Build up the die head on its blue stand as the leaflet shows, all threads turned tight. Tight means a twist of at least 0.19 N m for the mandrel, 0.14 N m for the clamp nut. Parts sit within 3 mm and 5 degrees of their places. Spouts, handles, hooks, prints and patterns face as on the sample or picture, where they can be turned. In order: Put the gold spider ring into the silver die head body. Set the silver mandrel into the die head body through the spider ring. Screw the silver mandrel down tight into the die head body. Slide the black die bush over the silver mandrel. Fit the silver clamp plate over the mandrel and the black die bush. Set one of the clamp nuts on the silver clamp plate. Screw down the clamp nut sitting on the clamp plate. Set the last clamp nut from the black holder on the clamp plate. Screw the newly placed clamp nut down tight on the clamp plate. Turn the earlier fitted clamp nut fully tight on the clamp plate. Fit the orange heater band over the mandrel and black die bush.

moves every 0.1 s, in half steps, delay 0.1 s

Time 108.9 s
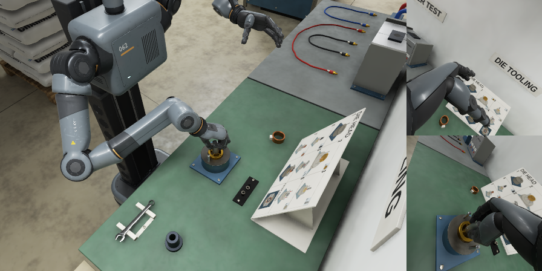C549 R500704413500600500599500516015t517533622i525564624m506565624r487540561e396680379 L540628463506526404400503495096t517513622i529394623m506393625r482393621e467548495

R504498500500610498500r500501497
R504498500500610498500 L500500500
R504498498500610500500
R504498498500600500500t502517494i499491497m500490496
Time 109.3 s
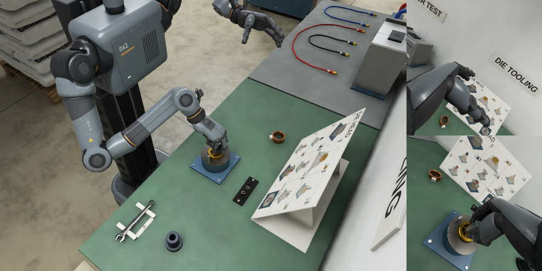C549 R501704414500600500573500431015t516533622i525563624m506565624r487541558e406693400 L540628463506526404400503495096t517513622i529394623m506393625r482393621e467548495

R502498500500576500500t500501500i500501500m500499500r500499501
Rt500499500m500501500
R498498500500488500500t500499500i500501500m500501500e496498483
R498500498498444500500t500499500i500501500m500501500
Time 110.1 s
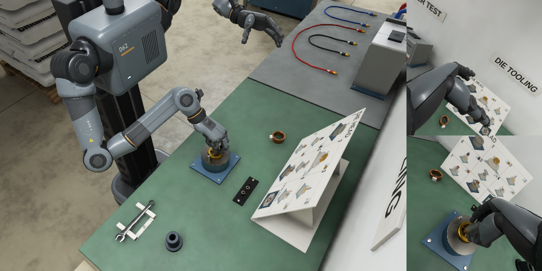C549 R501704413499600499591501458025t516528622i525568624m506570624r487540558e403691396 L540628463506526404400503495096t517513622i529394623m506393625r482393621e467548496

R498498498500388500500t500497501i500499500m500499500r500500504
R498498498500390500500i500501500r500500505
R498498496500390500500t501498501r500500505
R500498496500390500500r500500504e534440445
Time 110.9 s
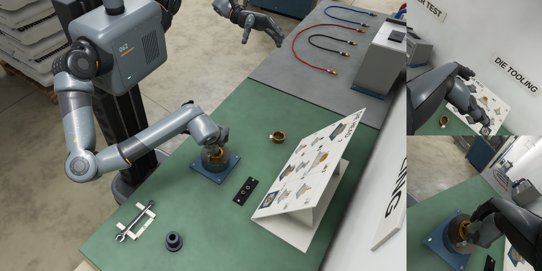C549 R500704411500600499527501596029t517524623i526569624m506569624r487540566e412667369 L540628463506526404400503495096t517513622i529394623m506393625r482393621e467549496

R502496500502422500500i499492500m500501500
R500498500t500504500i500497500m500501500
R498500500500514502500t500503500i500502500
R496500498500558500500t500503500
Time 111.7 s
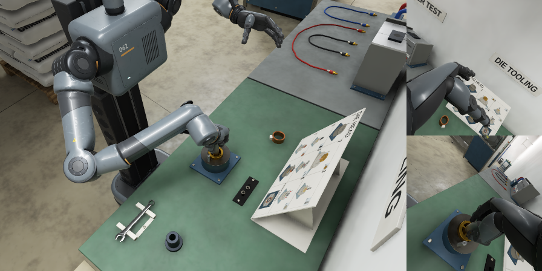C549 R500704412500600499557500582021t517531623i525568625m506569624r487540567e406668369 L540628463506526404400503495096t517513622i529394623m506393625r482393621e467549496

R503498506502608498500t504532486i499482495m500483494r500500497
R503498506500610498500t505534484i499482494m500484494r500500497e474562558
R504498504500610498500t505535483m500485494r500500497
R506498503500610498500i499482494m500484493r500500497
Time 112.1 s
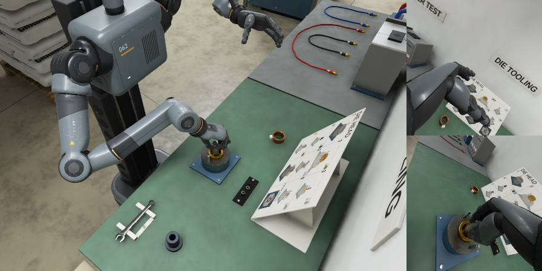C549 R500704413499600500599501515015t516533623i525565624m506566624r487540563e396678377 L540628463506526404400503495096t517513622i529394623m506393625r482393621e467548496

R506498503500610498500r500500497
R506498501500610500500r500500497
R506498501500610500500
R504498500498586500500t507535483r500501498
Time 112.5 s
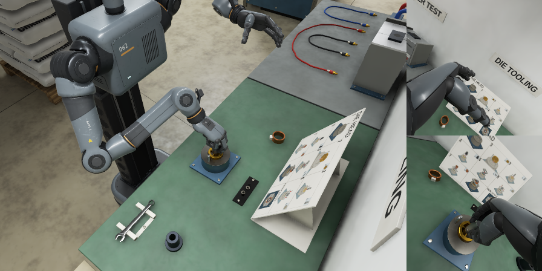C549 R501704413500600501572501431015t515533623i525564624m506566624r487540559e407692398 L540628463506526404400503495096t517513622i529394623m506393625r482393621e467548496

R504498500498542500500
R502498498 L498500498
Rr500501498
hold
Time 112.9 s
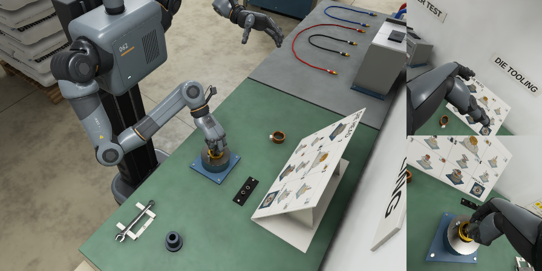C549 R501704414500600500558500419015t515533623i525564624m506566624r487541558e410693403 L540628463506526404400503495096t517513622i529394623m506393625r482393621e467548496

R502498500498512502500t504519493i499491497m500492497r500501500
R502500498500534502500t499500500i500499500m500499500r500499501e530500521
R502500500500524500500t500499500i500501500m500501500
R500500500500486500500t500499500i500502500m500502500
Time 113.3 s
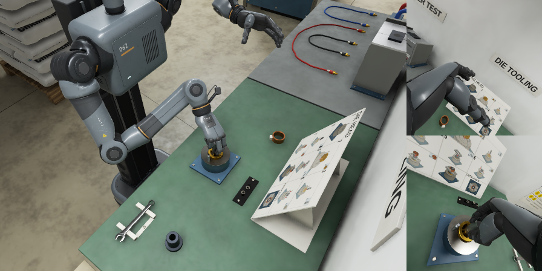C549 R501704413500600500546500411018t515531623i525565625m506567624r487542558e413693405 L540628463506526404400503495096t517513622i529394623m506393625r482393621e467548496

R498500500500444502500t501499500i500502500m500502500
R496500498498412502500t500498500i500503500m500502500 L498498500
R496500498498396500500t500497500m500503500e433468416
R496498498500390500500t500497499i500501500m500501500
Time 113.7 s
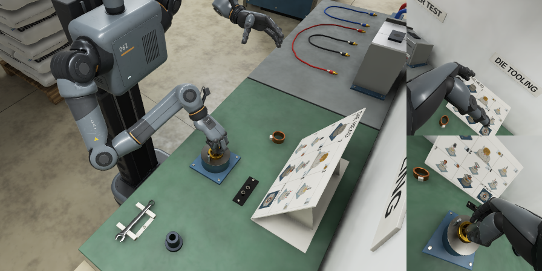C549 R501704413499600499586500449024t515528623i525569625m506570624r487541558e403690393 L540628463506526404400503495096t517513622i529394623m506393625r482393621e467548496

R498498498500388500500t500499500m500499500
R498498498500388500500t501497500m500498500r500499504
R498498498500390500500i500501500m500499500r500499506
R498498498500390500500r500499506
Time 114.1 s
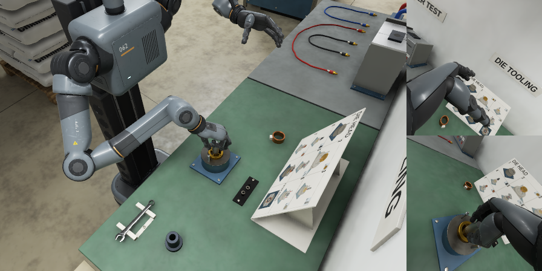C549 R501704413500600499596501528027t516525623i526569625m506569624r487540561e396677376 L540628463506526404400503495096t517513622i529394623m506393625r482393621e467548496

R500500496500388500500r500500505e536438448
R501498494500390500500
R500498496502392502500e572462482
R502498496502390502500
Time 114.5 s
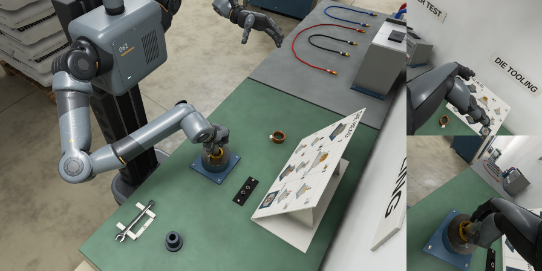C549 R500704412501600498555501584028t516525623i526570625m506569624r487540566e403668369 L540628463506526404400503495096t517513622i529394623m506393625r482393621e467548496

R502498498502400502500t501503500i500495500m500496500
R502496498500422500500
R500498500500464500500t501503500i500495500m500499500
R498498500500514500500t500503501i500499500m500502500
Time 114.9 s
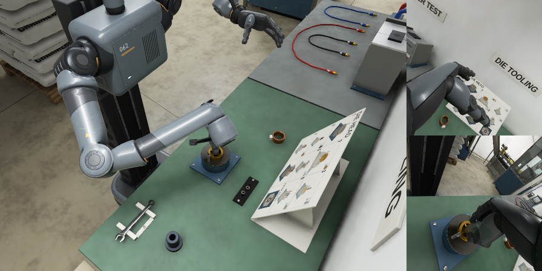C549 R501704412501600500493500600023t517527623i525567625m506567624r487540566e419662369 L540628463506526404400503495096t517513622i529394623m506393625r482393621e467548496

R496500500500556500500i500500499 L496498498
R496500500500588500500t500503500
R498500502502604500500t500501500i500499500m500499500
R500500504502608498500t501509497i499493499m500495498r500500499
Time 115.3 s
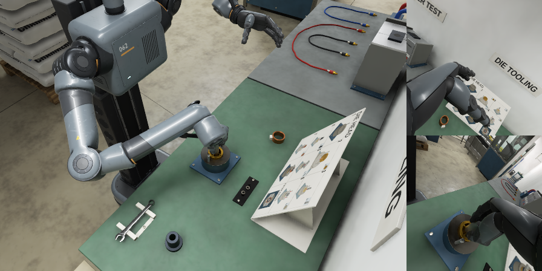C549 R500704412500600499540501592022t517530624i525567624m506569625r487540566e411664368 L540628463506526404400503495096t517513622i529394623m506393625r482393621e467548496

R503500506500608498500t502522492i499487497m500488496r500500497e435542523 L502502502
R503500506500608498500t504533485i498481493m500483493
R504498504502610498500t505534483i498481493m500483493r500500497
R504498502502610498500t505535483i498481493r500500497
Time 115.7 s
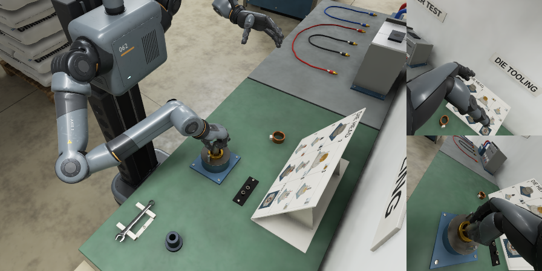C549 R500704413499600499594501535015t516533623i525564624m506566624r487540563e397673372 L540628463506526404400503495096t517513622i529394623m506393625r482393621e467548495

R506498503500612498500m500483493r500500497
R506498503498610498500r500500497
R506498501500610500500r500500497
R506498499500610500500
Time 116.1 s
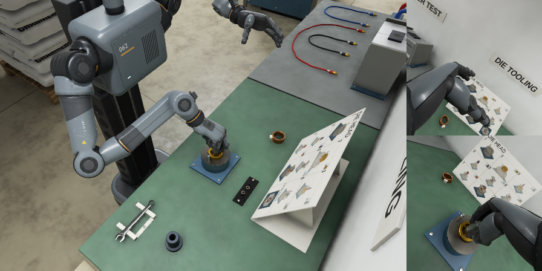C549 R501704413500600500585500448015t515533623i525564624m506566624r487540559e403689391 L540628463506526404400503495096t517513622i529394623m506393625r482393621e467548495

R504498500500600500500t503519493i499490497m500491497r500501500
R502500500498578500500t500501500i500501500m500501500r500500502
Rt500499500i500501500
R498500500500488502500t500499500i500502500m500501500
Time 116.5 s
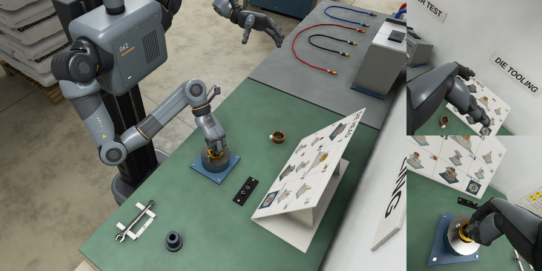C549 R502704414500600499545499411019t515531623i525565625m506568624r487540560e414693404 L540628463506526404400503495096t517513622i529394623m506393625r482393621e467548496

R498500498500444502500t501499500i500502500m500501500e463486450
R498500498500412502500t501498500i500502500m500502500 L498498498
R496500498498396502500t500497500i500503500m500504500
R496500498498388502500t500497499i500501500m500501500
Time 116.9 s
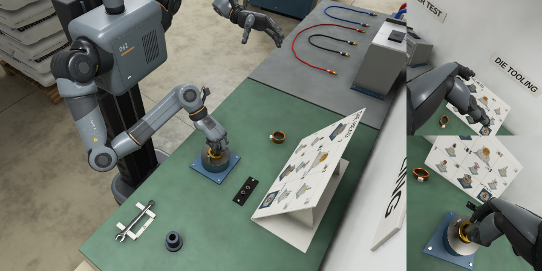C549 R501704413499600500581500441023t516529623i525568625m506569624r487540560e407690395 L540628463506526404400503495096t517513622i529394623m506393625r482393621e467548495

R498498498500388500500m500499500
R498498498500388500500t500497500i500501500m500498500r500500503
R498498498500390500500t501497501i500501500r500500504
R498500496500390500500t501498501r500500505
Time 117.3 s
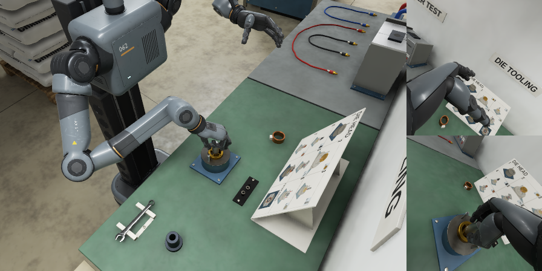C549 R500704413500600498596501528028t516525623i526569625m506569624r487540563e396676375 L540628463506526404400503495096t517513622i529394623m506393625r482393621e467548495

R500500496500390502500
R500498496502390502500r500500502e558448466
R500498496502390502500
R502498496502390500500
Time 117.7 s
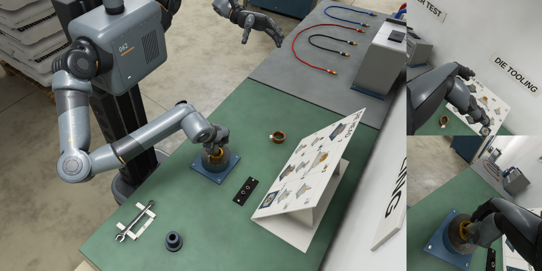C549 R500704412500600499555501584029t517524623i526569625m506569624r487540566e403666367 L540628463506526404400503495096t517513622i529394623m506393625r482393621e467548495

R502496498502402500500t500505500i500495500m500495500 L500500502
R502496500500422502500
R500498500500462502500i500495500m500498500
R498500500500512502500t500504500i500499500m500501500
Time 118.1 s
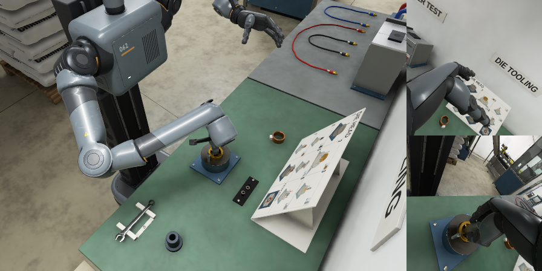C549 R501704412501600500493500600021t517528623i525566625m506566625r487540566e420660368 L540628463506526404400503495096t517513622i529394623m506393625r482393621e467548496

R496500498500558500500t500504500m500502500
R496500500500590498500t501505499i500495499m500496499
R498500502502604498500t502515495i499489497m500489496r500501498 L498500498
R500500504502608498500t503525490i499483495m500483494r500500497
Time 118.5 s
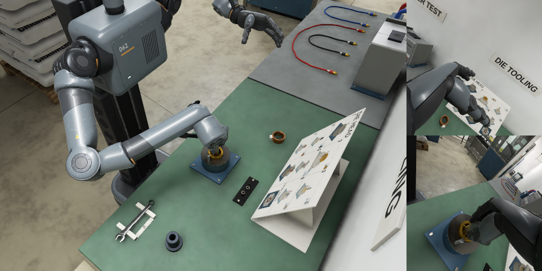C549 R500704412500600500548500588017t517532623i525564625m506567625r487540566e406663366 L540628463506526404400503495096t517513622i529394623m506393625r482393621e467548495

R504500504500610498500t504532485i498480492m500480491r500500497e436540519 L502500502
R504498504500610498500t504533484m500480491r500500497
R504498502502610498500r500500497
R504498500502610498500m500481491r500500497
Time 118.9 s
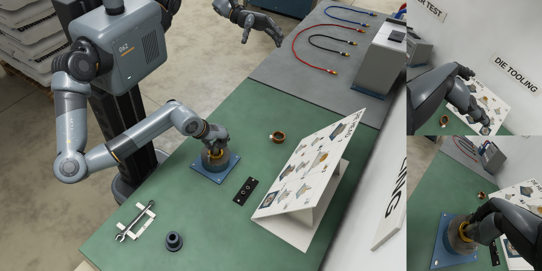C549 R500704413499600500597501526015t516533623i525563624m506565625r487540562e396674373 L540628463506526404400503495096t517513622i529394623m506393625r482393621e467549496

R504498500500612498500t505532484m500482491r500500497
R504498500498610498500t504530486i499483494m500482492
R504498500500610498500t504529487i499484494m500483492r500501498
R504498500500610500500r500501498
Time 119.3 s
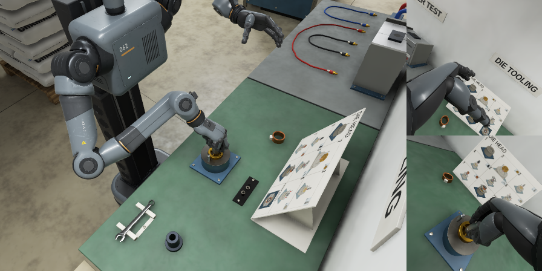C549 R501705413500600500590500456015t517532623i525563624m506565625r487541559e400684384 L540628463506526404400503495096t517513622i529394623m506393625r482393621e467549496

R502498500500598500500t502515495i499492498m500491497r500500499
R502498500500576500500t500500499i500499500m500499500r500499501
Rt500499500i500501500m500501500
R498500500498486500500t500499500i500501500m500501500
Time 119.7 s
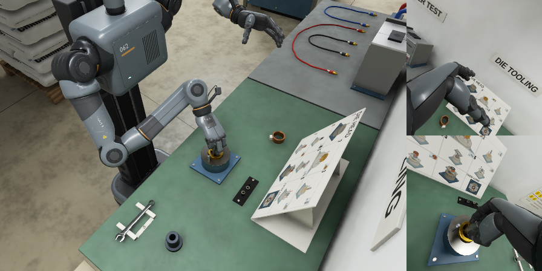C549 R502704414500600500545500411018t516530622i525564625m506567625r487540558e415692402 L541628463506526404400503495096t517513622i529394623m506393625r482393621e467549496

R496500500498442500500t500499500i500502499m500501499
R496500500500410502500t500498500i500502500m500502500e438472425
R498498498500396502500t500494500i500505499m500504499r500500503
R498498498500390500500t500495501i500504500m500503500r500500505 L500500498
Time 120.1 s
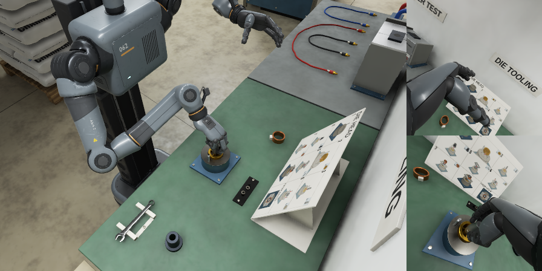C549 R501704413499600499581500441022t516529623i525567625m506569625r487540559e407689393 L540628463506526404400503495096t517513622i529394623m506393625r482393621e467548496

R498498498500388500500i500502500m500501500r500500506
R496498498500388500500m500499500
R498498498500390500500r500500503
R498498496500388500500
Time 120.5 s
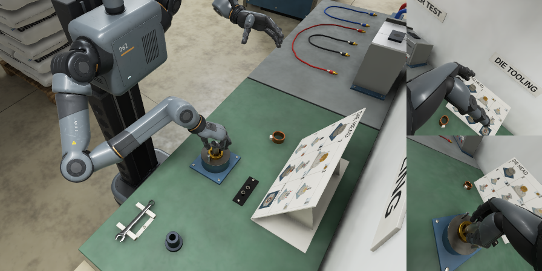C549 R500704413499600498596501528029t516524624i526570624m506570624r487540565e396674373 L540628463506526404400503495096t517513622i529394623m506393625r482393621e467548496

R501498494502390500500
R503498494502392500500e554446468
R503498494502390500500
R502496496502388500500
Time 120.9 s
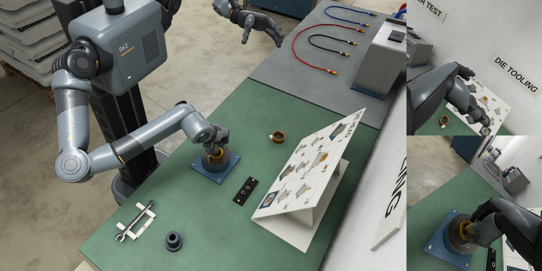C549 R500704412500600499546501589029t516524624i526569624m506569624r487540566e407662365 L540628463506526404400503495096t517513622i529394623m506393625r482393621e467548495

R502494500502414500500
R502496502502456500500
hold
hold
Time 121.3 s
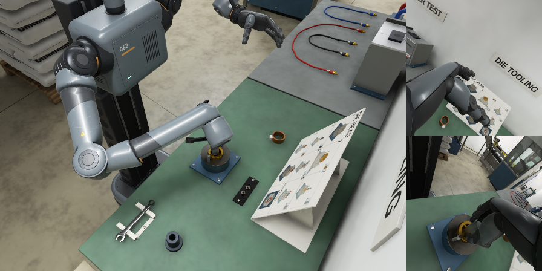C549 R501704412501600500508499600029t516524624i526569624m506570624r487540566e416659366 L540628463506526404400503495096t517513622i529394623m506393625r482393621e467548495

R498500498
R500500498500490502500t500505500i500496500m500496500
R500500498498468502500
Rt500505500i500496500m500501500
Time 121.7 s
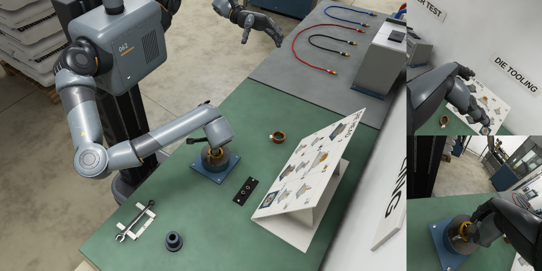C549 R501704411500600500497500600023t516528624i525567624m506568625r487540566e419659366 L540628463506526404400503495096t517513622i529394623m506393625r482393621e467548495

R502500500500512500500t500504500i500496500m500501500
R498500502500556500500t500502500i500501500m500499500
R496500502500588498500t501510497i500495498m500493498r500500499
R498500502500604498500t503520493i499489497m500489496r500500497
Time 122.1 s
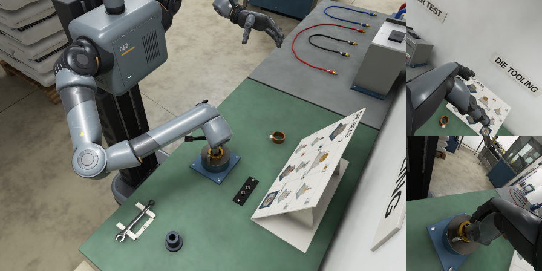C549 R501704412500600499520501598020t516530624i525566625m506568625r487540566e416659366 L540628463506526404400503495096t517513622i529394623m506393625r482393621e467548495

R500500504502610498500t504530487i499484495m500484494
R501498506502610498500t505532484i498481493m500482492r500500497e432538517
R501498506502610498500t505533484r500500497
R504498504500608498500r500500497
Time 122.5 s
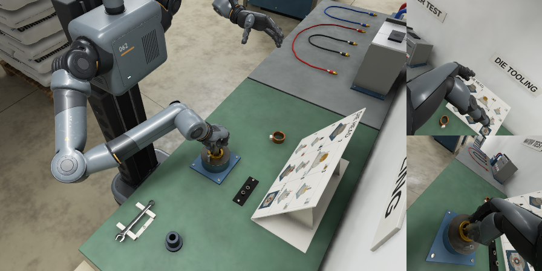C549 R500704412499600499585501553015t516533623i525564624m506566624r487540563e399664366 L540628463506526404400503495096t517513622i529394623m506393625r482393621e467548495

R504498504500608498500r500500497
R506498503500610498500r500500497
R506498503500610498500
R506498501500610498500
